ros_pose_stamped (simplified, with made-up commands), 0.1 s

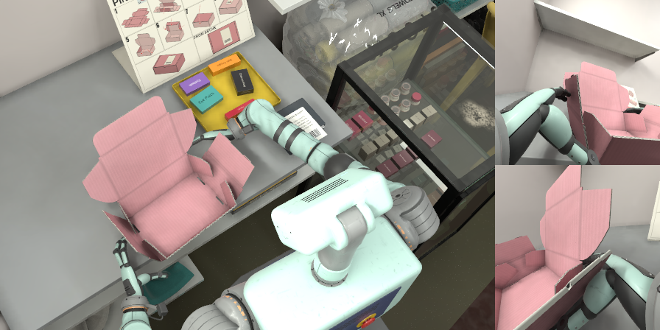R 517 -4 904, -56 68 -47, 78 63 -1, 81, tips 13 -24 96, 17 100 97, 3 101 98. L 342 249 923, 52 -79 -32, -83 -38 -40, 81, tips 13 29 91, 17 -108 91, 3 -108 93. Base. Camera -184 380 2340, 39 -30 -87, -50 -86 7
right_pose: {position: {x: 0.5174, y: -0.0036, z: 0.9042}, orientation: {x: -0.373, y: -0.773, z: -0.217, w: 0.465}}
right_gripper: {position: 0.0806}
right_thumb: {thumb_x: 0.0133, thumb_y: -0.0236, thumb_z: 0.0957}
right_index: {index_x: 0.0175, index_y: 0.1005, index_z: 0.0968}
right_middle: {middle_x: 0.0032, middle_y: 0.1013, middle_z: 0.0979}
left_pose: {position: {x: 0.3421, y: 0.2488, z: 0.9232}, orientation: {x: 0.612, y: -0.534, z: 0.561, w: 0.159}}
left_gripper: {position: 0.0806}
left_thumb: {thumb_x: 0.0128, thumb_y: 0.0290, thumb_z: 0.0913}
left_index: {index_x: 0.0174, index_y: -0.1082, index_z: 0.0914}
left_middle: {middle_x: 0.0031, middle_y: -0.1082, middle_z: 0.0926}
base: {forward: 0.0000, left: 0.0000, turn_left: 0.000}

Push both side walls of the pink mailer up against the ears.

right_pose: {position: {x: 0.5170, y: 0.0000, z: 0.9046}, orientation: {x: -0.369, y: -0.774, z: -0.208, w: 0.470}}
right_thumb: {thumb_x: 0.0130, thumb_y: -0.0262, thumb_z: 0.0944}
right_index: {index_x: 0.0176, index_y: 0.1015, index_z: 0.0967}
right_middle: {middle_x: 0.0032, middle_y: 0.1021, middle_z: 0.0974}
left_pose: {position: {x: 0.3461, y: 0.2310, z: 0.9319}, orientation: {x: 0.609, y: -0.535, z: 0.564, w: 0.155}}
left_thumb: {thumb_x: 0.0130, thumb_y: 0.0288, thumb_z: 0.0909}
left_index: {index_x: 0.0176, index_y: -0.1082, index_z: 0.0916}
left_middle: {middle_x: 0.0031, middle_y: -0.1085, middle_z: 0.0931}
base: {forward: -0.0001, left: 0.0000, turn_left: 0.000}
